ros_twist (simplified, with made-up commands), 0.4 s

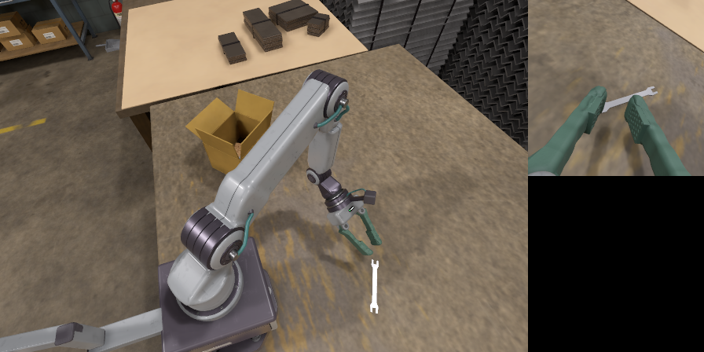R 17 -370 83, -78 -33 -53, -43 90 8, 22. Camera -170 -102 741, 58 -10 -81, -28 -96 -9

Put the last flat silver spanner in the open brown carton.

twist: {linear: {x: -0.065, y: -0.023, z: -0.105}, angular: {x: -0.19, y: 0.08, z: -0.14}}
gripper: {position: 0.022}
